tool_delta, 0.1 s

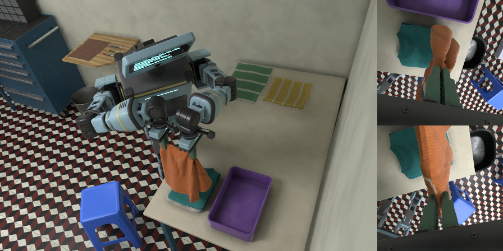R -234 988 882, -3 100 -4, -48 -5 -88, 7. L -115 991 816, -3 100 -4, -48 -5 -88, 3. Base. Camera 2118, -10 70 70, 99 13 0

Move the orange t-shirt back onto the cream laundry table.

R500499499500500500501 L500499499500500500499 B473527499
